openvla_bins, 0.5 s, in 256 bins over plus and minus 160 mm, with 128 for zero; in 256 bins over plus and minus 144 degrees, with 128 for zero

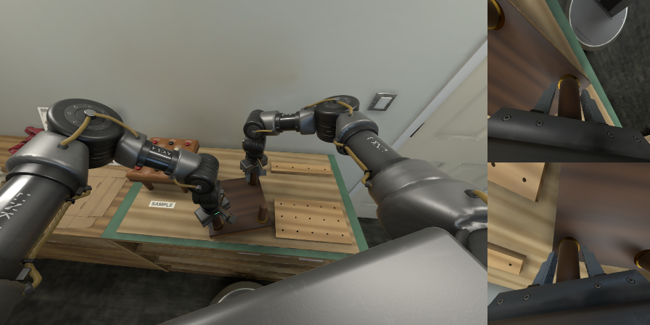R 43 66 779, 0 66 75, -84 40 -35, 47. L -103 221 643, 0 66 75, -76 49 -43, 47. Base. Head -16 49. Camera 742, 0 -66 -75

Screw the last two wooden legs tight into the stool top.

128 128 128 128 92 87 108 128 128 128 128 91 86 108 128 128 128 128 128
